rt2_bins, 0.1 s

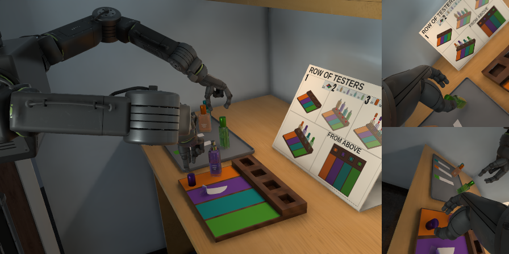R 465 57 83, 0 0 -100, 38 93 0, 39, tips 13 14 104, 20 66 106, 6 65 106, -8 33 55, -18 33 50. L 608 237 174, 0 0 -100, -100 -5 0, 39, tips 13 -13 105, 20 -65 105, 5 -65 105, -8 -34 55, -18 -33 50. Base. Camera 344 -901 604, 13 91 -39, 97 -19 -12

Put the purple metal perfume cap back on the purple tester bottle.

0 128 128 128 128 128 128 131 128 128 128 128 128 128 128 128 128 128 128 128 128 128 128 131 134 125 128 128 129 130 128 128 128 128 128 128 128 128 128 128 128 128 128 128 128 128 128 128
